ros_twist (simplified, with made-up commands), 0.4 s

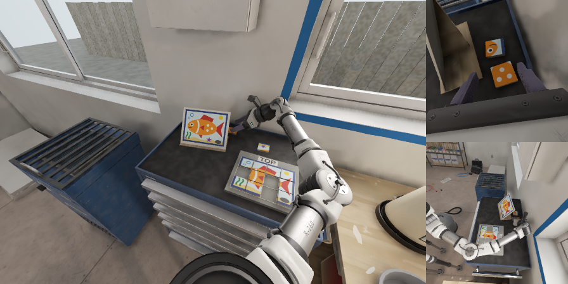R 906 -20 1010, 21 75 -63, 96 -27 -1, 74. Base. Camera 254 11 1468, 74 9 -66, 13 -99 0

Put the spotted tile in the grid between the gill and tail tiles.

twist: {linear: {x: 0.003, y: 0.003, z: -0.003}, angular: {x: 0.00, y: 0.00, z: 0.00}}
gripper: {position: 0.074}
cmd_vel: {linear: {x: 0.000, y: 0.000}, angular: {z: 0.000}}
